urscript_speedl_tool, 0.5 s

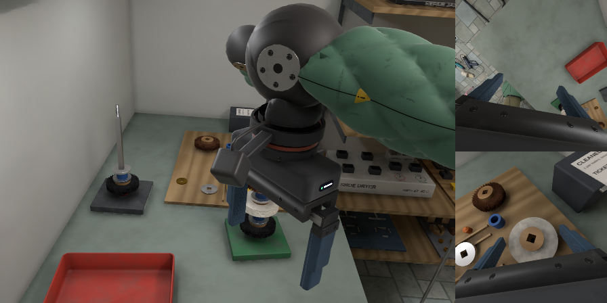R 157 724 1466, -64 71 30, 42 0 91, 110. L 66 302 350, 0 100 0, -61 0 79, 110. Base. Camera 777, 3 48 88, 100 -6 0

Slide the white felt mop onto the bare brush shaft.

speedl(in_tool([-0.015, -0.001, 0.014, 0.00, 0.00, 0.00]), a=5) # right
rq_move(0) # right
speedl(in_tool([0.000, -0.001, 0.000, 0.00, 0.00, 0.00]), a=5) # left
rq_move(0) # left
set_base([0.000, 0.000, 0.000])
